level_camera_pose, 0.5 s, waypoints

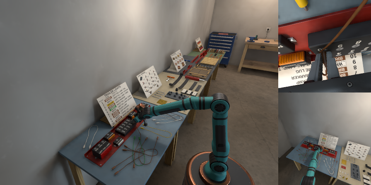R -74 982 1192, -61 70 38, -52 1 -85, 11. Base. Camera 1859, -1 49 87, 100 1 0
R482745548439570538448501415011 B500500500

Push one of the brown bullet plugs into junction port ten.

R482745548439570538448501415026
